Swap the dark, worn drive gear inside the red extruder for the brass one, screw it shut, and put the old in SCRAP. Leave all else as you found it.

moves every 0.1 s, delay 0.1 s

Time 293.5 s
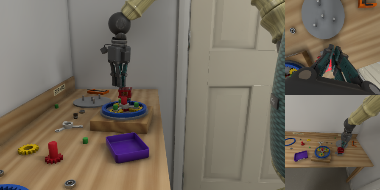C515 R476550492497600504581500558007e566411493

R507500502501555500500
R507500500501555499500e484489450
R507500499501555499500
R507500498500555499500
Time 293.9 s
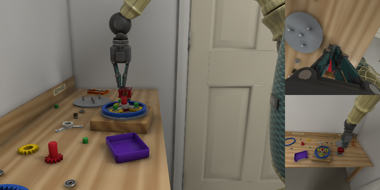C515 R479550493500600505599500490007e562407478

R506500496500555499500e484497454
R506500495501555499500e484500454
R505500494501555499500e484502455
R503500493500555499500e484505455
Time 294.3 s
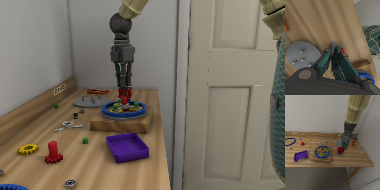C515 R481550491504600503560500420007e556405459

R502500493500552500500e485506459
R501500495501533500500e490504474
Re496502491
hold
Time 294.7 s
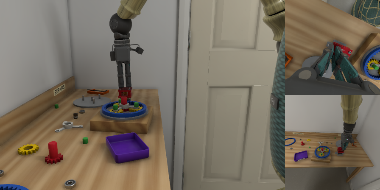C515 R482550489505600501504501400007e550407443

hold
R501500500499500500512
hold
hold
